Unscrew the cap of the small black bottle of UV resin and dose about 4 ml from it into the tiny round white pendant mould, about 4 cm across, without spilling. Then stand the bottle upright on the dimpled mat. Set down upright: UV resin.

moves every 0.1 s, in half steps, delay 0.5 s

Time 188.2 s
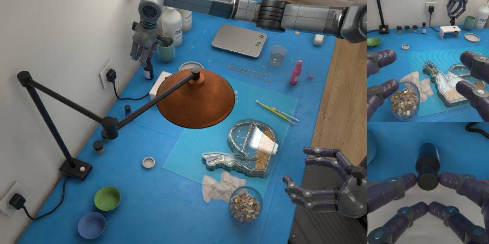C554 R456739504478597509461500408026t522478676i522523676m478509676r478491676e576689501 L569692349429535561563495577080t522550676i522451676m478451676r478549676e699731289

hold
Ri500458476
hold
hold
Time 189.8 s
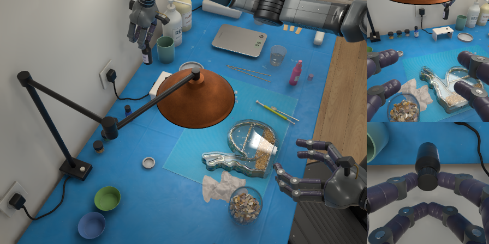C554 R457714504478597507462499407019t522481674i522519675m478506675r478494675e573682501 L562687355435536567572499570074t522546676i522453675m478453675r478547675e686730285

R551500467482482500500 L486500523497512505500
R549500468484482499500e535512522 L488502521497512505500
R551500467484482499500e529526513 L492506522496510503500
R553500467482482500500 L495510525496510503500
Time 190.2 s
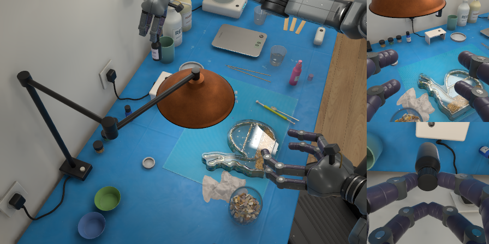C554 R469703496476597493475487404019t522481674i522519675m478506675r478494675e581680510 L556684361442537573579504561075t522547676i522453675m478453675r478547675e672728284

R553500467482480500500 L497512525496510503500
R558500464482480500500 L499516527496510503500
R572500451478476500500 L502524532497512505500e491510518
R582498443478476502500 L503528536495514505500e492512520
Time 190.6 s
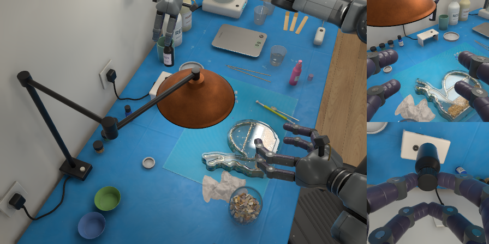C554 R480702488477595478489475404019t522481674i522519675m478506675r478494675e591680518 L553684366449537577585508553075t522547676i522453675m478453675r478547675e664727285

R584494438484484503500e549550498 L505530536495514505500
R582490431493494504500e556518517 L505532538495514505500
R580486423501502504500e550510516 L505532538496514503500
R578484419507510505500 L505530536496514503500
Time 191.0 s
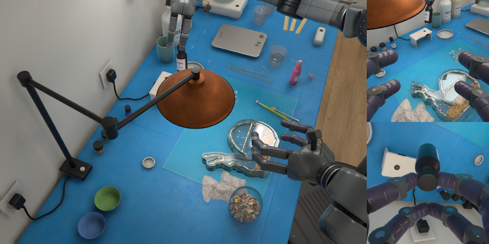C554 R492702480480591462503462407019t522481674i522519675m478506675r478494675e597689519 L553687372454538580588511545075t522547676i522453675m478453675r478547675e660728287

R574484420511514506500 L503530536495514505500
R573484418513516505500 L503530536495514505500
R573482418511516506500 L503526536496510503500
R572482420511516504500 L499520537498508502500
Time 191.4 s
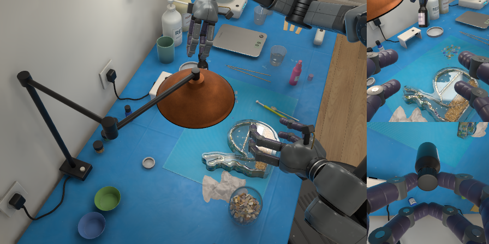C554 R510700465480586453513455412019t522481674i522519675m478506675r478494675e608700519 L554695381462540583592516535075t522547676i522453675m478453675r478547675e659730291

R570482421513514504500 L497514535
R565484426513514505500 L494510532498502500500
R557486436509512504500 L492506530
R545488450507508503500 L494504530
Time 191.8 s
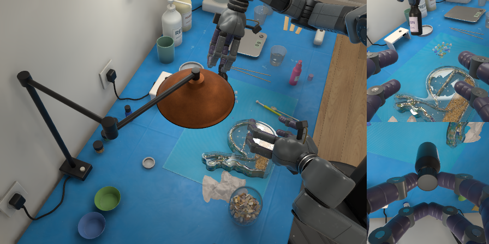C554 R526696447470589465504464407019t522481674i522519675m478506675r478494675e614702520 L555701389469541586595520524075t522547676i522453675m478453675r478547675e656731294

R530492467504506501500 L495504525
R518496480502504500500 L496504519e491506516
R508498490 L496502513e495504513
L498500509
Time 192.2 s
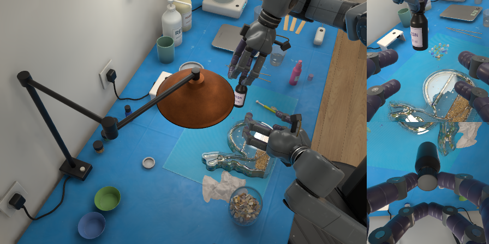C554 R540693431463590478494474404019t522481674i522519675m478506675r478494675e609694522 L554704397472542586596521521075t522547676i522453675m478453675r478547675e653732297

L499500504
hold
hold
L496500513t500493500i500507500m500507500r500493500
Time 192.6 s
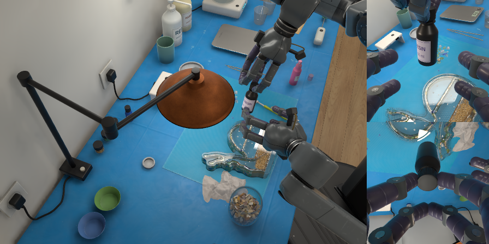C554 R546692425461590483490478403019t522481674i522519675m478506675r478494675e603682524 L553705402472542586596521521075t522547676i522453675m478453675r478547675e651732300

L493504526500500498500t500488500i500512500m500512500r500488500
L491506536t500493500i500507500m500507500r500493500
L490506543499500496500t500492498i500512498m500512498r500488498
L489506545499498496500t500497500i500502500m500502500r500498500
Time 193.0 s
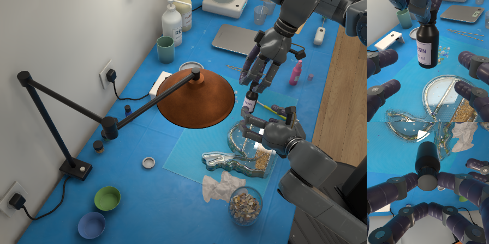C554 R546692425461590483490477403019t522481674i522519675m478506675r478494675e603682524 L553705403472542586596521521075t522547676i522453675m478453675r478547675e650732301

L490506543t500492499i500512498m500512498r500488498
L493504534500498498500t500480495i500527492m500527492r500473492e484502524
L494502524t500497500i500506500m500506500r500494500
L496500513t500508502i500490503m500490503r500510503
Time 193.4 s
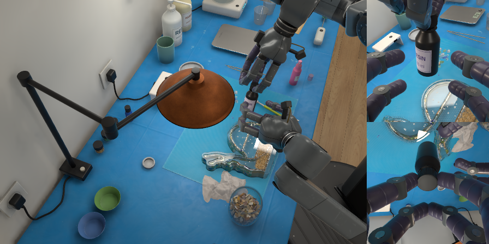C554 R546692425461590483490477403019t522481674i522519675m478506675r478494675e603682524 L551706409472543586596519521057t522538676i522462676m478462676r478538675e647732303

Lt500510503i500488504m500482505r500518505
Li500490502m500485503
Lt500501500i500497500m500496500r500504500
Lt500495500i500506500m500506500r500495500
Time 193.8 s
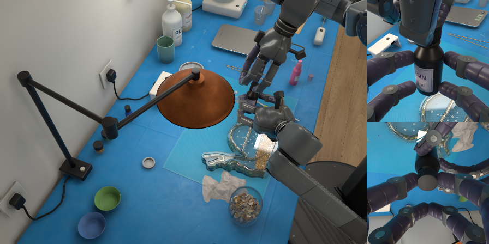C554 R546692425461591483490477403019t522481674i522519675m478506675r478494675e603682524 L549708418472544585596517522032t522526674i522475673m478480671r478520671e642732308

Lt500494499i500506499m500506499
L502502500t500494500i500506500m500505500r500495500
Lt500494500i500506500m500505500r500494500
Lt500495500i500505500m500505500r500494500
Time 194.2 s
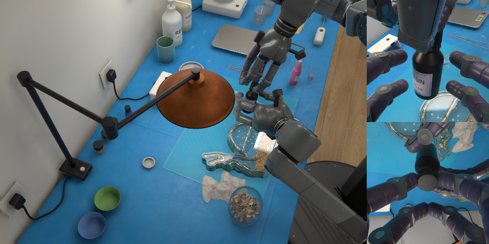C554 R546692425461590483491477403019t522481674i522519675m478506675r478494675e603682524 L549708419472544585596517522053t522536677i522464677m478463677r478536676e642732309

Lt500495500i500505500m500505500r500494500
Lt500495500i500506500m500505500r500494500
Lt500499500i500501500m500505500r500499500
Lt500489496i500516494m500515495r500484494
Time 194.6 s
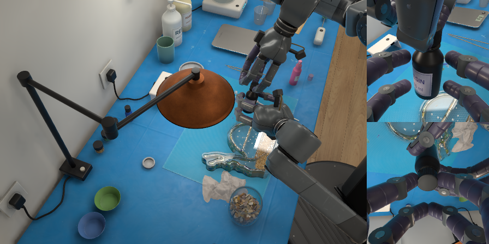C554 R546692425461590483491477403019t522481674i522519675m478506675r478494675e603682524 L549708419472544585596517522041t522529676i522470676m478469676r478531676e642732309

Lt500477490i500533485m500532486r500467485
Lt500466483i500547474m500545475r500453474
L500498498500500498500i500545476m500544476
R500500500500498500500 L500498498t500468484r500455476
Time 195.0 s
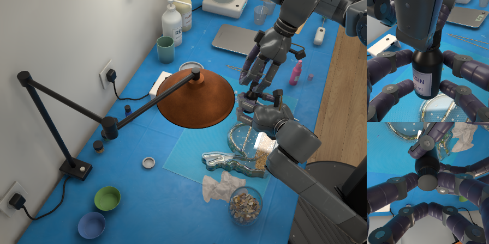C554 R546692425461590482490477403019t522481674i522519675m478506675r478494675e603682524 L549708419472544585596517522033t522525677i522473677m478473676r478526677e642732309

R500500500501490504500 L500498498500500500500m500543477
R500500498503480505500
R500498498503484504500
hold
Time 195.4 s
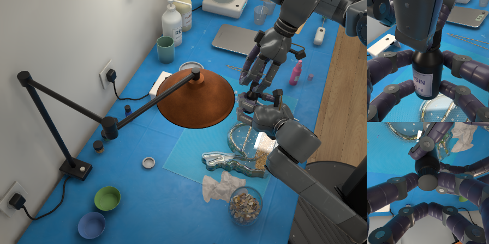C554 R546691424461590482491477403019t522482674i522519675m478506675r478494675e603682524 L549708419473544585596517522028t522523675i522476675m478476675r478523675e642732309

R500500500
hold
hold
R502500500500492502500
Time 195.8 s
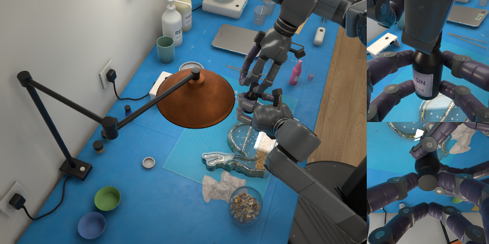C554 R546691424461590480500478402019t522482674i522519675m478506675r478494675e604684524 L549708419473545585596517522028t522523675i522476675m478476675r478524675e641732309

R504500499500486502500
R502502500502490502500
hold
R502500500500498500500
hold
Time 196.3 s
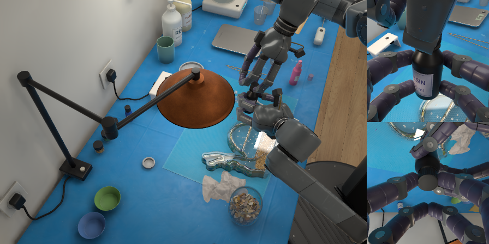C554 R546691424461590479502478402019t523482674i522520675m478506675r478494675e604685524 L549708419472545585596517522028t522523675i522476675m478476675r478524675e641732309

hold
R500500500502490502500
R500500498505482503500t499528486i500457475
hold
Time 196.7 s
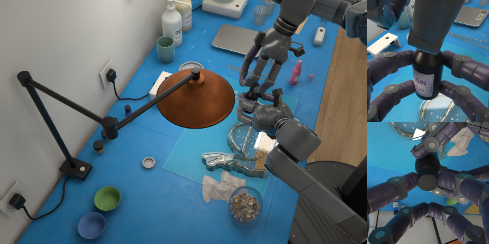C554 R546691424461589478507479403019t523482674i522520675m478506675r478494675e605687523 L549708419472545585596517522028t522523675i522476675m478476675r478524675e641732309

Li500543478m500542479r500455475
hold
hold
R502500500501488504500
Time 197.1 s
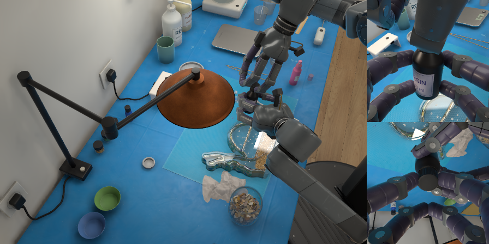C554 R546691424461589477511479403019t523482674i522520675m478506675r478494675e605687523 L549708419472545585596517522028t522523675i522476675m478476674r478524675e641732309

R504500499501482506500
hold
R500500500502494502500
R500500500i501456474
hold
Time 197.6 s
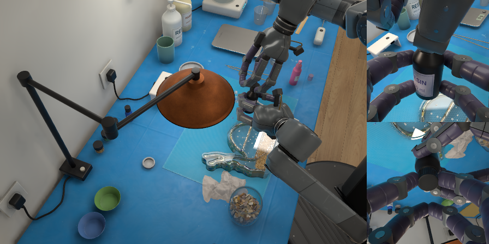C554 R546691423462589476514480403019t523482674i522520675m478506675r478494675e605688523 L549708419472545585596517523028t522523675i522477674m478477674r478524676e641732309

hold
R498500500502492502500
R498500498502486502500i501456474
R498500498500488502500i501456474
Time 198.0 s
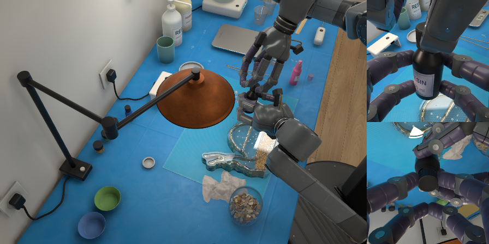C554 R547691423461588474522481404019t523482674i522520675m478506675r478494675e606691522 L549708419472545585596517523028t522523675i522476675m478477674r478524676e641732309

Ri501456474
Ri501456474
Ri502456474
R498500500502496502500i502456474
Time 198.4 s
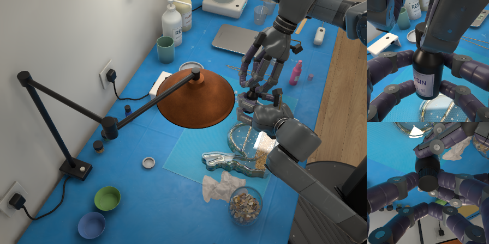C554 R546691423462588473525482405019t523482674i522520675m478506675r478494675e606691522 L549708419472545585596517523028t522523675i522476675m478477674r478524676e641732309

R498498498503490504500i502456474
R497498496503486504500t499527487i502456474
R496498499503488504500i502456474
Ri502456474
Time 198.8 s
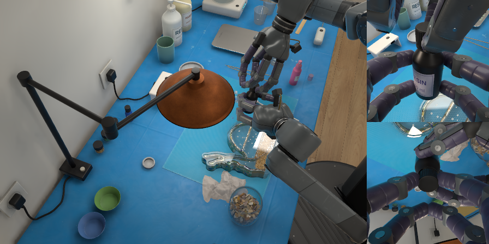C554 R546691423462588471528481406018t523482674i522520675m478506675r478494675e607692522 L549708419472545585596517523028t522523675i522476675m478477674r478524676e641732309

Ri502456474
Ri502456474
Ri502456474 L504500499500504502500
R498498498501492504500i502456474
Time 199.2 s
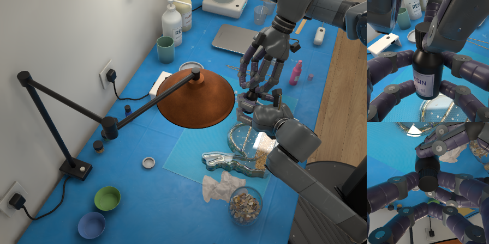C554 R546691422463588470534483407018t523482674i522520675m478506675r478494675e607692522 L549708419472545585596517523028t522523675i522476674m478477674r478524676e641732309

R498498498501484504500i502456474
R498498498501488504500i503456474 Li501543479m501541480r501454474
Ri503456474
Ri503456473
Ri503456473
R498500500500496502500i503456473
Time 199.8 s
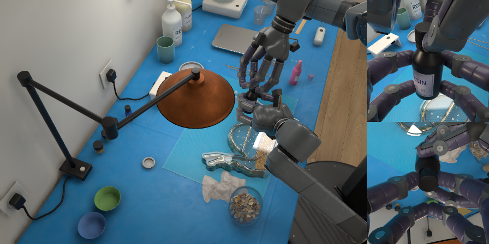C554 R546691422463588470537484408018t524483674i522520675m478506675r478494675e607692522 L548708419472545585596517523028t523523675i522476674m478477674r478524676e641732309

R498500500502488502500t498526487i503456473
R498498498503482504500i503456473
Ri503456473
R498498500500494502500i504456473
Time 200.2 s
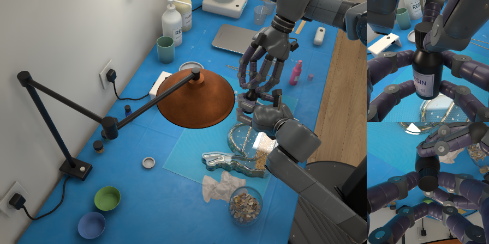C554 R546691422463587468541485410018t524483674i522520675m478506675r478494675e607693522 L549708419472545585596517523028t523523675i522476675m478477674r478524676e641732309

Ri504456473
Ri504456473
R498500500500496502500i504455473
R498498498501490504500i504455473
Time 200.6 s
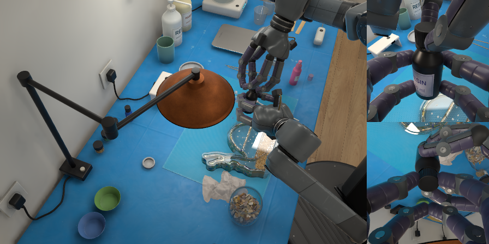C554 R546691422465587467547486413018t524483674i522520675m478506675r478494675e607694522 L548708419472545585596517523028t523523675i522476675m478477674r478524676e641732309

R498498498501484504500i504455473
R498498498501488504500i504456473
Ri504455473
Ri504455473
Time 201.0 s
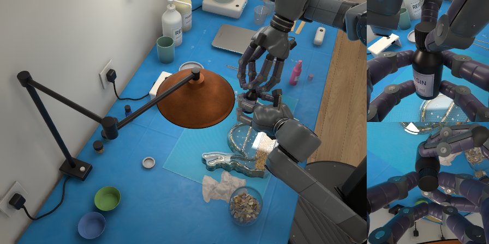C554 R546691422465587466548486413018t524483674i522520675m478506675r478494675e608694522 L549708419472545585596517523028t523523675i522476675m478477674r478524676e641732309

Ri505455473
R498498500500496502500i505455473
R500498500503484505500i505455473
R502498500505468507500i505455473
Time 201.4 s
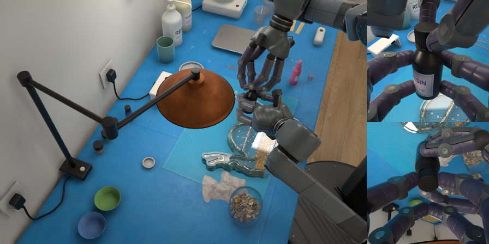C554 R546691421466587464554487417018t523483674i522520675m478506675r478494675e608695521 L548708419472545585596517523028t523523675i522476675m478477674r478524675e641732309

R504498497506448511500i505455473e508506500
R505498495507432515500i505455473
R507498495510422518500i505456473
R509498496510414520500i505456473
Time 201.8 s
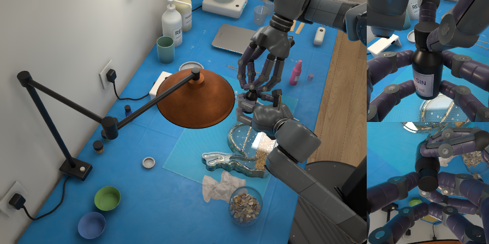C554 R546691421466587464556488418018t523483674i522520675m478506675r478494675e608696521 L549708419472545585596517523028t523523675i522476675m478477674r478524675e641732309

R510500498510408520500i505456473
R510500498511406522500i505456473
R510500500511404522500i505456473
R511500504513404522500i505456473
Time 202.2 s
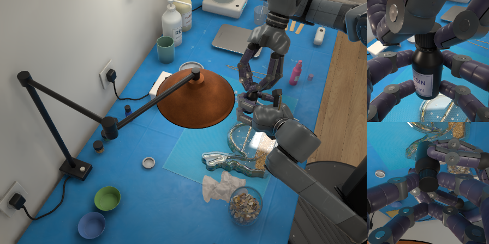C554 R548691420475586456585498447018t522482674i522520675m478506675r478494675e610697521 L549708419473545585596517522028t522523675i522476675m478476675r478524675e641732309

R511500506512406520500i505456473
R509500506510408520500i505456474 Lt499468484i501543479m501542480r501454474
R508500509510406520500i505457474 Li501543479m501542480r501454474
R508502511510406520500i505457474 Li501543479m501542479r501455474
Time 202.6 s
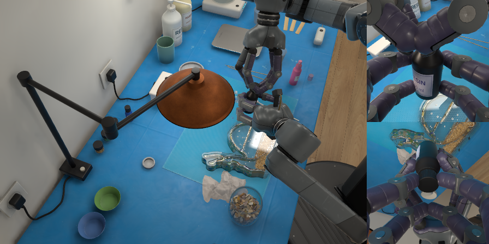C554 R551691419494587452598515514018t522482674i522519675m478506675r478494675e607695521 L549708419473545585596517522028t522523675i522476675m478476675r478523675e641732309

R506502511510410520500i505457474
R504500511510414520500i505457474
R500500512510412520500i505457474e505370497
R498500511510410520500t499528486i505458474e499398486
